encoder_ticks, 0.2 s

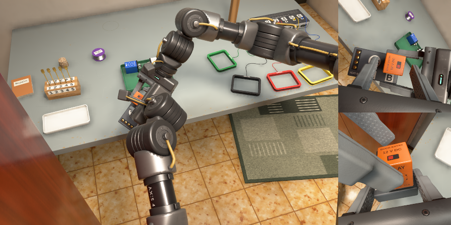R joints 62 35 -45 77 -74 -8 -151, 664 -213 136, 33 56 -76, 94 -15 29, 65. L joints 57 -9 -50 75 -41 -57 -81, 652 -186 194, 63 -51 -59, -27 -86 44, 57. Torso joints 737. Camera 348 276 828, 26 -56 -79, -92 -39 -2
2749,2448,1535,2919,1205,1951,325,65,2699,1940,1483,2898,1582,1396,1126,57,737

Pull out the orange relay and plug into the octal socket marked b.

2738,2461,1536,2934,1224,1956,339,55,2674,1932,1587,2997,1409,1304,1206,57,737
